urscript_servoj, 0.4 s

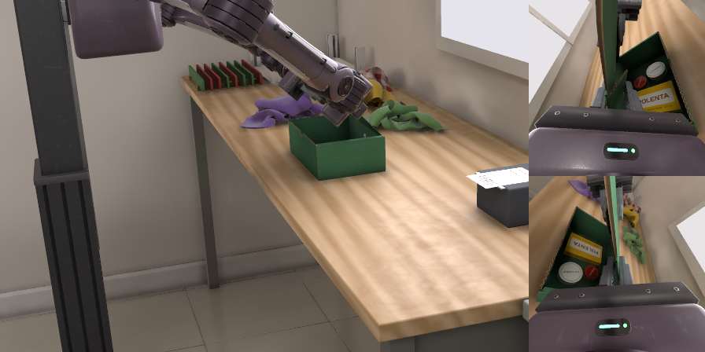R joints 67 63 -105 97 0 29 13, 516 -117 151, 31 88 -35, 74 1 67, 8. L joints 39 52 -68 98 -18 17 -1, 513 31 148, 32 -89 -33, -71 1 -70, 26. Torso joints 841. Base. Camera -52 -1795 585, 20 93 -31, 97 -24 -7
servoj([1.1690, 1.0969, -1.8273, 1.7006, 0.0039, 0.5066, 0.2259]) # right
rq_move(237) # right
servoj([0.6766, 0.9073, -1.1844, 1.7150, -0.3208, 0.3002, -0.0246]) # left
rq_move(194) # left
set_torso([0.841])
set_base([0.000, 0.000, 0.0000])

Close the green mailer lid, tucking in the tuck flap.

servoj([1.1602, 1.0930, -1.8262, 1.6917, 0.0169, 0.5162, 0.2260]) # right
rq_move(255) # right
servoj([0.6432, 1.1263, -1.1197, 1.8765, -0.3262, 0.3216, 0.0445]) # left
rq_move(167) # left
set_base([0.000, 0.000, -0.0001])
